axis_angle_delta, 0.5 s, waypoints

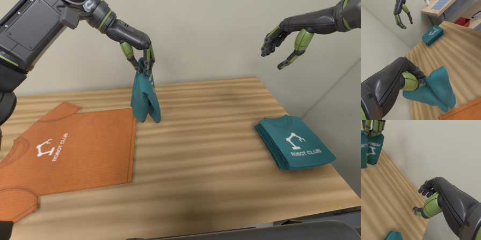R 470 -309 311, 19 7 -98, 89 41 21, 44, tips 15 17 125, 21 76 125, 4 77 126, -13 77 122, -27 79 109. L 513 72 265, 0 -7 -100, 0 100 -7, 0, tips 13 -39 126, 21 -53 126, 4 -52 127, -13 -47 122, -28 -49 109. Base. Head -5 50. Camera 99 -8 508, 64 -6 -77, -9 -100 0

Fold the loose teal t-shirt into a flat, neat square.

right position: 0.0 0.0 0.0; thumb: 0.0 0.0 0.0; index: 0.0 0.0 0.0; middle: 0.0 0.0 0.0; ring: 0.0 0.0 0.0; little: 0.0 0.0 0.0
left position: 0.5 -0.2 0.1; rotation: -0.09 0.05 0.99 1.9; thumb: 0.4 -3.1 -1.3; index: -0.1 1.8 -0.8; middle: 0.1 1.0 -0.5; ring: 0.0 0.0 0.0; little: 0.0 0.0 0.0
base: 0.0 0.0 0.0
head: -0.1 0.0
